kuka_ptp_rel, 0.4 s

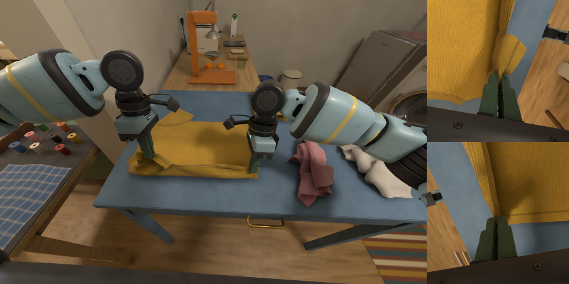R joints 113 27 -80 97 99 -102 -18, 461 -104 847, -29 0 -96, 96 -1 -29, 3. L joints 123 42 -82 105 106 -103 -24, 457 194 903, -25 -1 -97, -97 -2 25, 4. Torso joints 326. Base. Head 3 48. Camera 218 4 1225, 67 3 -74, 5 -100 0

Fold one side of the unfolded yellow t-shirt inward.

R: PTP_REL {A1 2.44, A2 -3.38, A3 -3.90, A4 -11.19, A5 6.41, A6 -1.57, A7 -6.66}
R: GRIP(2.2)
L: PTP_REL {A1 2.75, A2 -8.01, A3 -6.82, A4 -20.30, A5 3.33, A6 -1.68, A7 -23.79}
L: GRIP(2.6)
SET_torso({t1 -2.2})
